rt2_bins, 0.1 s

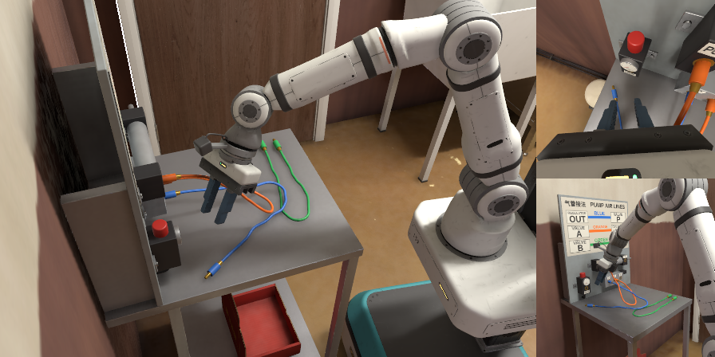R 666 1 122, 40 27 -88, 57 -82 0, 30. Camera 696 663 840, -15 -71 -69, -98 19 1

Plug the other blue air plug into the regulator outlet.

0 124 133 119 129 128 135 185
